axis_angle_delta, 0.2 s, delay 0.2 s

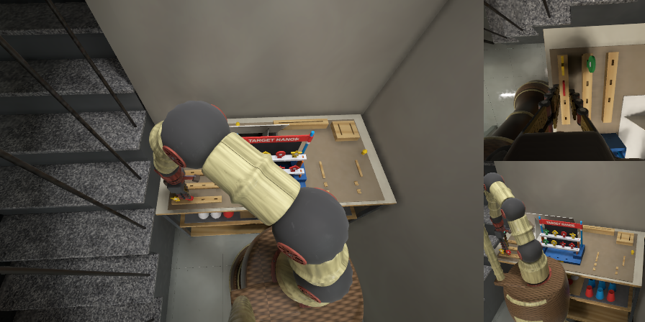R 409 390 120, 0 0 -100, 100 -10 0, 20. Base. Camera 42 189 1035, 48 -7 -88, -14 -99 0

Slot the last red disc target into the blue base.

position: -0.1 -0.3 -1.0
base: 0.0 0.0 0.0
